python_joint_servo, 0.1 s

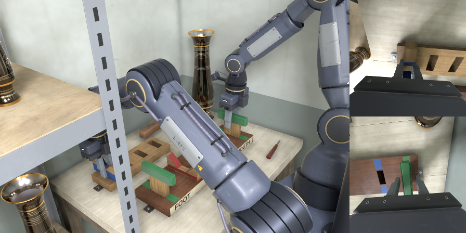R joints -9 19 -14 114 -22 44 11, 419 -252 79, 8 0 -100, 0 -100 0, 42. L joints -16 60 -23 58 0 72 4, 602 161 40, -11 0 -99, -1 -100 0, 20. Torso joints 473. Camera -107 615 653, 59 -65 -48, -76 -65 -6
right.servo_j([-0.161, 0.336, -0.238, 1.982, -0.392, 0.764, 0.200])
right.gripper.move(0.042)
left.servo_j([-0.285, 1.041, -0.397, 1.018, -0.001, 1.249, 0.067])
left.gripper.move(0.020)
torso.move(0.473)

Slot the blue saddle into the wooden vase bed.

right.servo_j([-0.174, 0.307, -0.232, 1.967, -0.387, 0.811, 0.198])
left.servo_j([-0.291, 1.027, -0.397, 1.015, -0.004, 1.267, 0.068])
left.gripper.move(0.000)
